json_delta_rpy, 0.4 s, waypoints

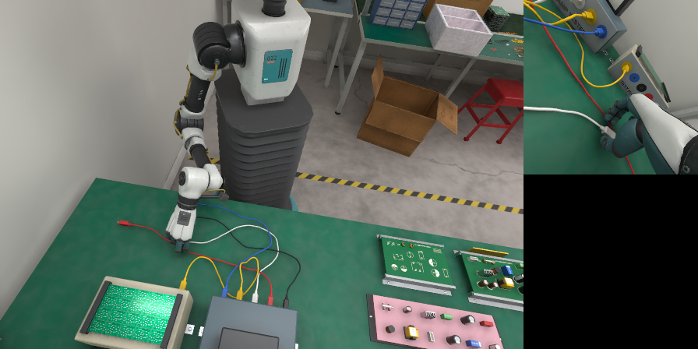R 373 -373 17, -3 -22 -98, 93 -36 5, 28, tips 15 25 124, 24 68 125, 6 68 125, -10 40 66, -22 39 60. Base. Camera 791 -306 870, -57 24 -78, 29 95 8

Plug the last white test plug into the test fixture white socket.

{"arm": {"position": {"x": -3.6, "y": -1.4, "z": -1.4}, "rotation": {"roll": -0.1, "pitch": 0.2, "yaw": -0.1}, "grip": 0.25, "thumb": {"thumb_x": 0.0, "thumb_y": 6.0, "thumb_z": 0.0}, "index": {"index_x": -0.5, "index_y": -4.3, "index_z": -0.2}, "middle": {"middle_x": 0.0, "middle_y": -6.5, "middle_z": 0.0}, "ring": {"ring_x": 0.0, "ring_y": -0.1, "ring_z": -0.2}, "little": {"little_x": 0.5, "little_y": -0.2, "little_z": -0.7}}}
